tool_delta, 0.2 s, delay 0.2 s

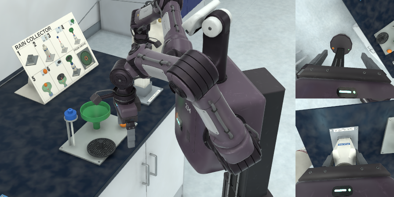R -36 1172 1945, 0 100 0, -48 0 -88, 59. L -74 939 1179, 0 100 0, -29 0 96, 110. Base. Camera 1319, 0 57 82, 100 1 0

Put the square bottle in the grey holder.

R500500527500500500491 L500500500500500500500 B500500500
